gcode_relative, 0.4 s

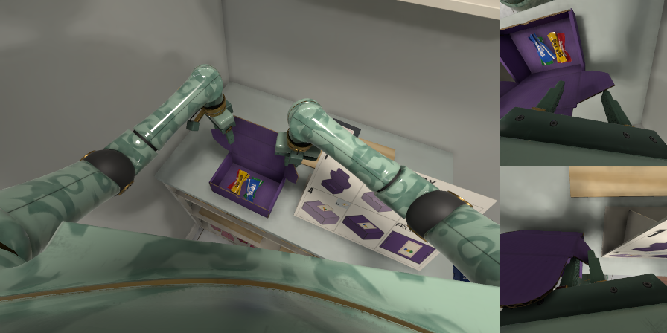R 431 -68 203, 10 -1 -99, -6 -100 0, 17. L 511 157 207, 10 -8 -99, 69 72 1, 68. Base. Head 8 60. Camera 82 10 753, 50 7 -86, 14 -99 0

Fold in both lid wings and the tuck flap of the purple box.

T1 G91 G1 X-1.0 Y11.7 Z-1.3 A-0.2 B-1.9 C-15.1 S14.3
T2 G91 G1 X-6.0 Y-8.4 Z-0.5 A-0.4 B-0.2 C15.8 S64.0
